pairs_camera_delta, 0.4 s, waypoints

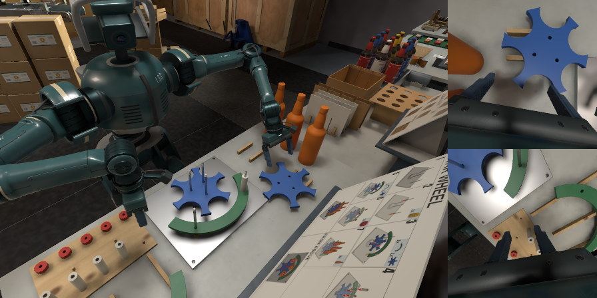R -225 175 639, -3 76 65, 40 61 -69, 48. L 234 36 983, 25 89 37, -83 40 -40, 110. Base. Camera 724, 3 -76 -65

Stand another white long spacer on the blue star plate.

R: position x=-63 y=+56 z=-3 rotation rx=-0.1 ry=+0.8 rz=+1.2 | L: position x=+0 y=+0 z=+0 rotation rx=+0.0 ry=+0.0 rz=+0.0
